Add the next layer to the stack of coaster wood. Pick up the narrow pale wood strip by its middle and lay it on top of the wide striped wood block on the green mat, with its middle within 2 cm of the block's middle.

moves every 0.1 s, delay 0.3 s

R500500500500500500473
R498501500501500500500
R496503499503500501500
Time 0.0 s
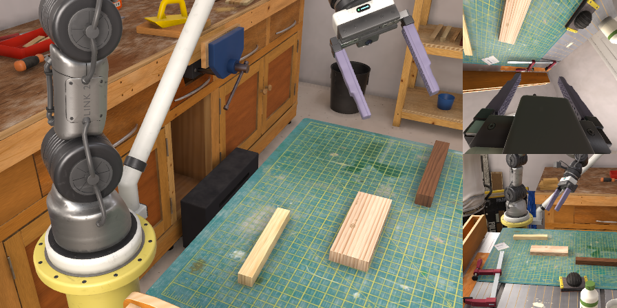C530 R560572404530568433593464505080e482504412

R491506497507501503500
R485510495512501504500
R481512495515501504500
R479513495517502505500
R477514494518502505500
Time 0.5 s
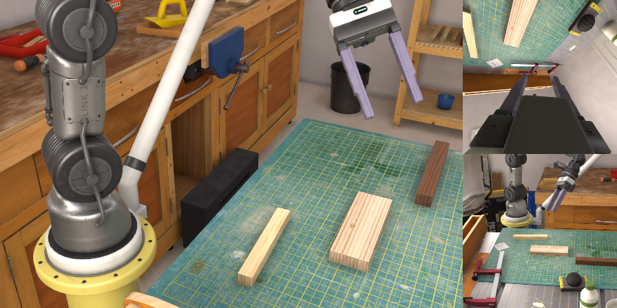C530 R557574403527574439594467502053e480503411

R476515493518502505500
R476515493518502504500
R476515494518502504500
R475515493518503503500
R475516493517504503500
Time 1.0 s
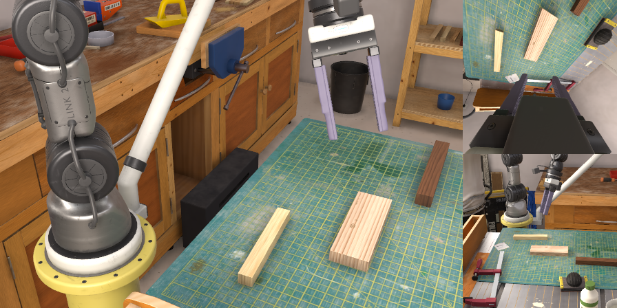C530 R545582400519592465597476489053e469499402

R474517493517504503500
R474518492518504502500
R474519492518505501500
R474520493517505501500
R476522494517505500500
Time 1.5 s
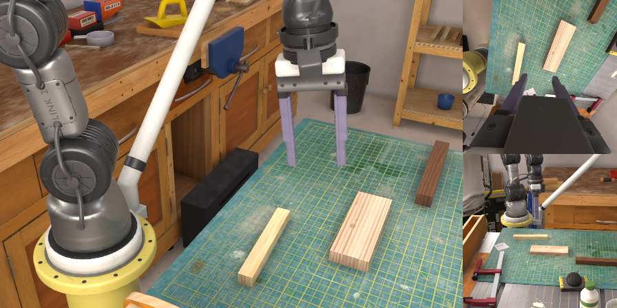C530 R531591396513599497596487477053e458499397

R478524495517506500500
R483524497515506499500
R489522500513504498500
R494517502509503499500
R498511502506502500500
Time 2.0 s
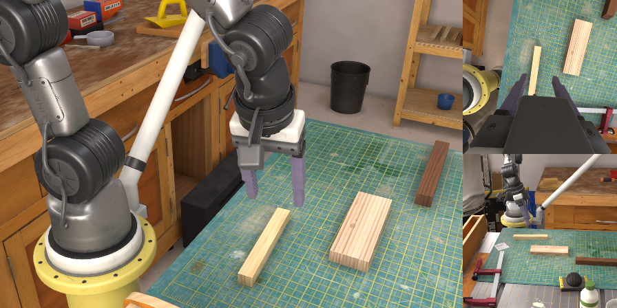C530 R518603393514595528593497464053e454500397

R500506501503501500500
hold
hold
R500501500
R500505501
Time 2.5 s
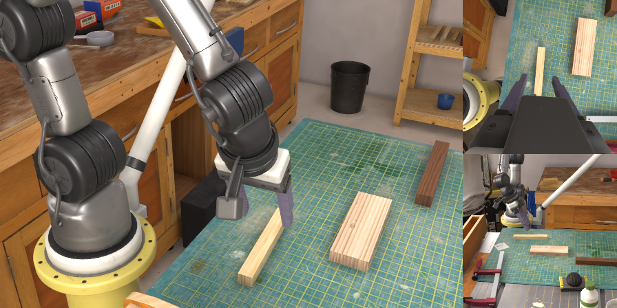C530 R516610393518590540591500459053e460502394

R501510502
R501517504
R502522505
R502522505
R502520504
R501514502
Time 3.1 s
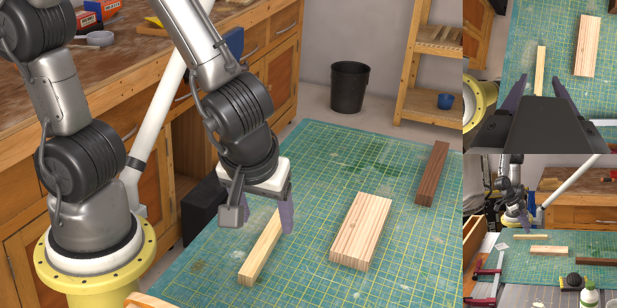C530 R516614394518590539591500459053e463503392

R501508501
R500504501
hold
R500500500
hold
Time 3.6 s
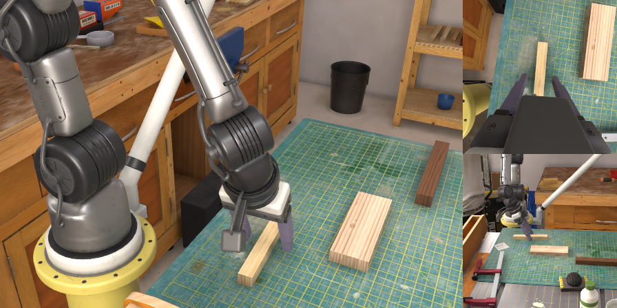C530 R517623396518590540591500459053e470506389

R500500500500500500460
R500500500500500500460
R500500500500500500460
R500500500500500500466
hold
hold
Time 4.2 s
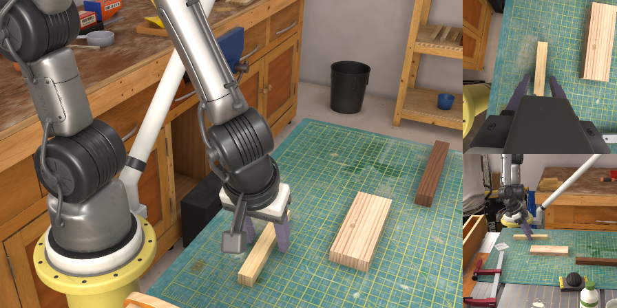C530 R517624396518590539591500459034e470506389

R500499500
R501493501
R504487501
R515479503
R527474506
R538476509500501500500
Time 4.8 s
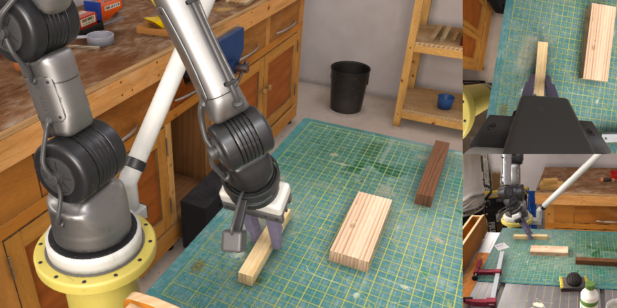C530 R517623396518590539591500459020e469506390

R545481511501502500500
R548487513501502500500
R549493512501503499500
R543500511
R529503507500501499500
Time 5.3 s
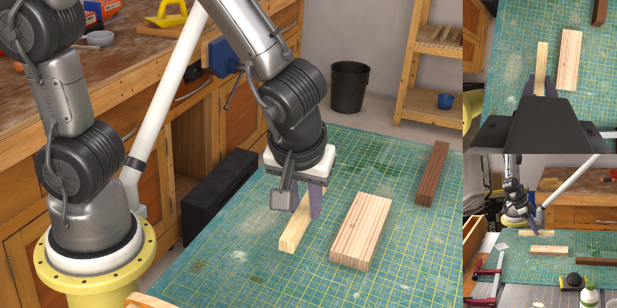C530 R533611400518590539591500458020e472503391

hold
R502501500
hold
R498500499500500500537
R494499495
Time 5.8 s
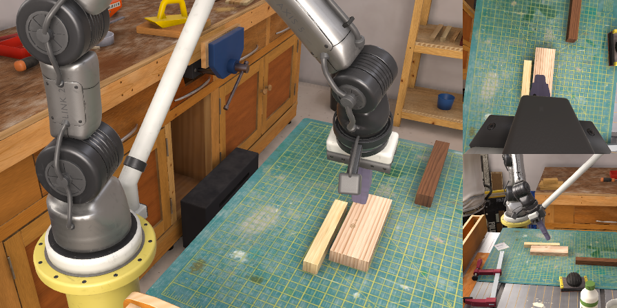C530 R551610404519590539590500456000e485506391

R488500489
R480501481
R475501475
R472502472
R472507473
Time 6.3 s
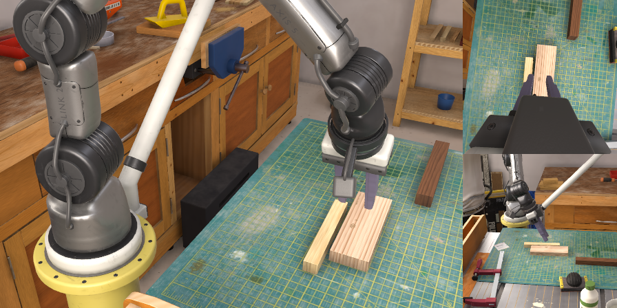C530 R549610402519590539590500456034e483506390

R478516478
R485522486
R493524493
R498521498
R500516499
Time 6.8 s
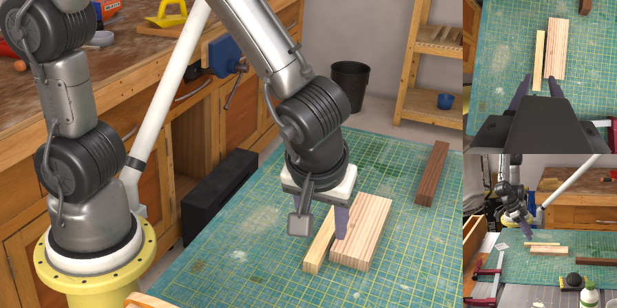C530 R535614388520590539590500456037e476505386

R499510500
R496504502
R492501505500501500500
R490500506500505500500
R489500507500508500500
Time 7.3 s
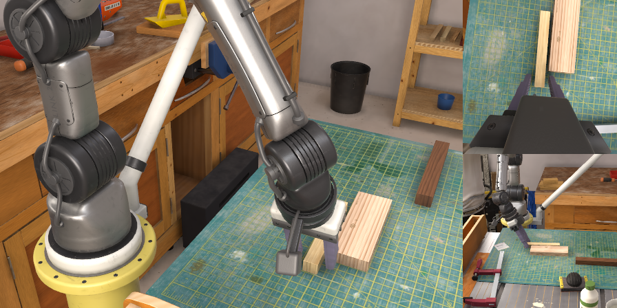C530 R533623386519590539590500456037e481509383

R489500509500510500500
R489500509500510500500
R490500509500510500500
R491500509500509500500
R493500507500506500500
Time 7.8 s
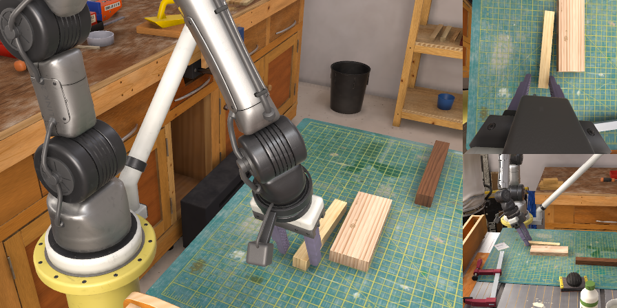C530 R528624390523590537584500446037e476508386

R496500504500503500500
hold
hold
hold
R505500503
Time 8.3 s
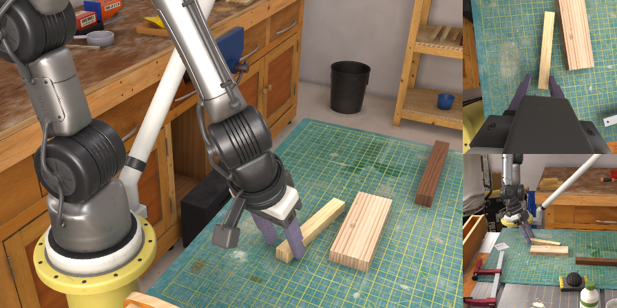C530 R524624394528590533576500435037e469506390

R510500507500501500500
R516499512
R521499517
R520499519
R516500517500501501500
R512500512
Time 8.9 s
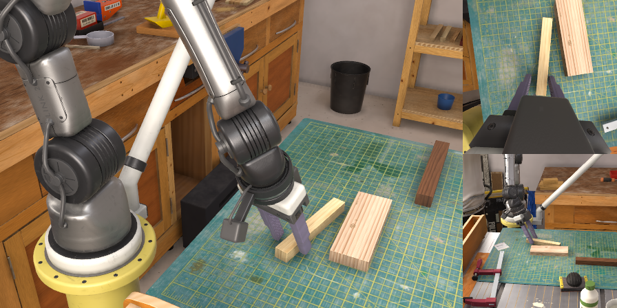C530 R528624397528590533576500435037e472507391

R507500508
R503499504
hold
R500500500
hold
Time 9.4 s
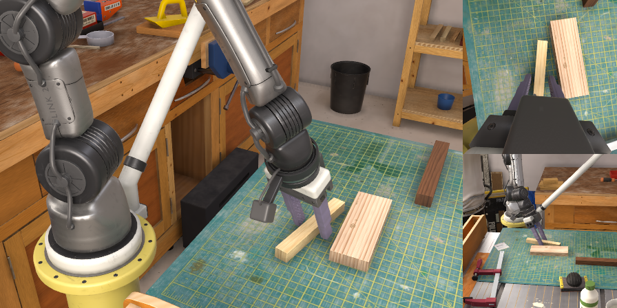C530 R536624405528591532575500434037e477507393

R500500500500500500463
hold
hold
hold
R500499500
R500495500
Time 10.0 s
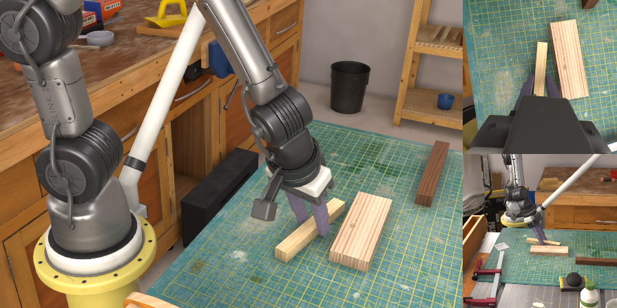C530 R536623405528590532575500434020e477507393

R501488500
R506478500500497499500
R513472500500493500500
R523476500500489500500
R532484500500486500500
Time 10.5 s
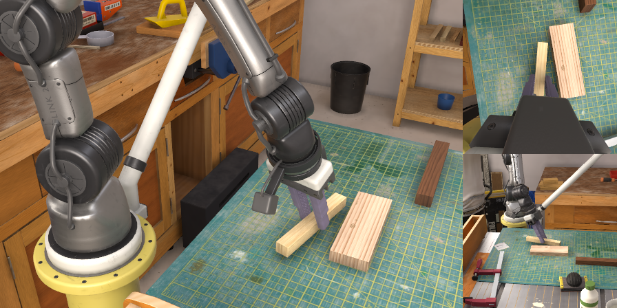C530 R536620405528590532575500434020e475506393

R533493500500487500500
R529499500500490499500
R520504500501494499500
R510506500
R504504500
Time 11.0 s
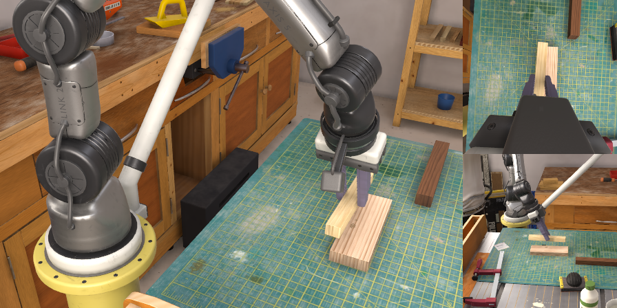C530 R550611405520591537588500452020e482505392

hold
hold
hold
R500505500499500500500
R500509500
R500512500
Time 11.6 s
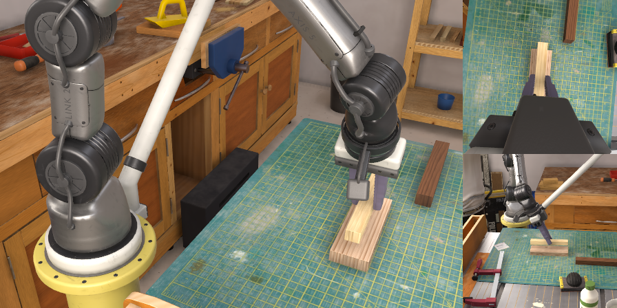C530 R555612405519590539589500455020e489508391

R500513500
R500511500
R500507500
hold
hold
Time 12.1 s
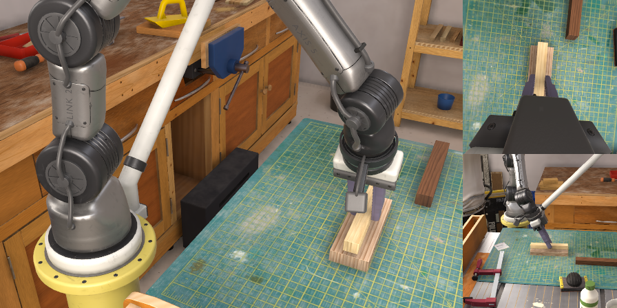C530 R555618405519590538589500455020e491509390

R500501500499500500540
R500500500499500500540
R500500500500500500540
R500498500500500500540
R499494499500500500529
R499487498
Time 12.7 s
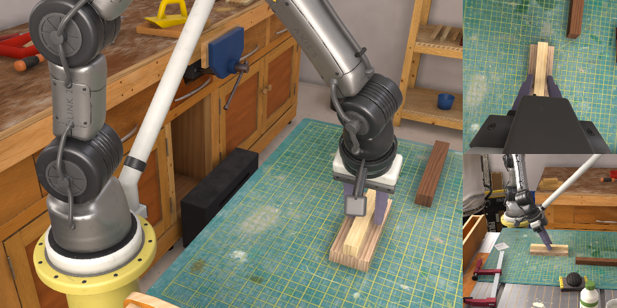C530 R555619405519591538589500455037e492510390

R498477497
R498467495
R496461492
R495460490
R495464490
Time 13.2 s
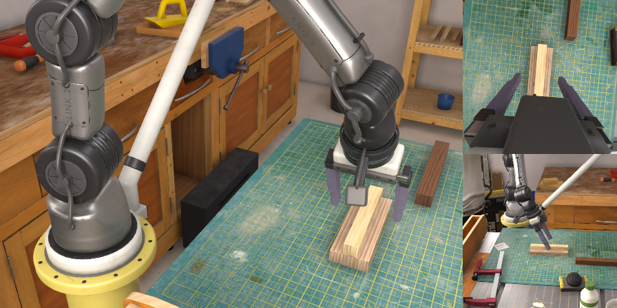C530 R554613404519591538589500455080e488508391

R496471491
R497480494
R498488497
R499495498
hold
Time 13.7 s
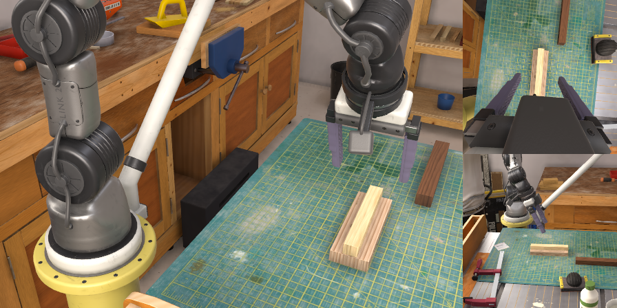C530 R552593399519591538589500455080e477502391

R500500500
hold
hold
hold
hold
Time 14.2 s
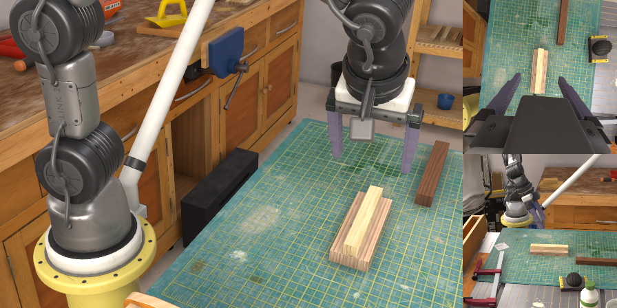C530 R551590398519591538589500455080e476501391

hold
hold
hold
hold
hold
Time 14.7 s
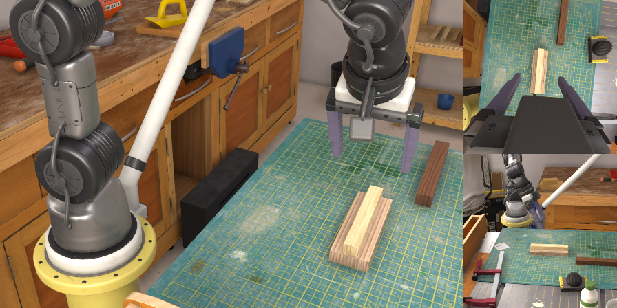C530 R551590398519591538589500455080e476501391

done
